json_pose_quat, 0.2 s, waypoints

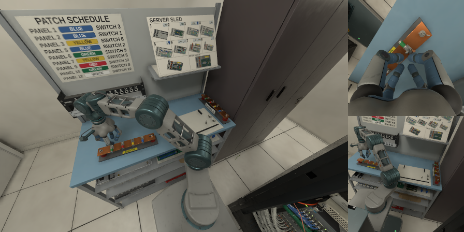R 494 332 114, 0 0 -100, 100 -1 0, 22, tips 0 -21 157, 20 0 157, 0 20 157, -20 0 157. Base. Camera 17 136 674, 67 -25 -70, -35 -94 0
{"arm": {"position": [0.494, 0.332, 0.114], "rotation": [0.001, 0.712, 0.702, 0.001], "gripper": 0.022, "thumb": [0.000, -0.021, 0.157], "index": [0.020, 0.000, 0.157], "middle": [0.000, 0.020, 0.157], "ring": [-0.020, 0.000, 0.157]}, "base": [0.000, 0.000, 0.000]}

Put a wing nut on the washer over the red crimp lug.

{"arm": {"position": [0.493, 0.272, 0.118], "rotation": [0.000, 0.709, 0.705, 0.002], "gripper": 0.025, "thumb": [0.000, -0.022, 0.157], "index": [0.022, 0.000, 0.157], "middle": [0.000, 0.022, 0.157], "ring": [-0.022, 0.000, 0.157]}}
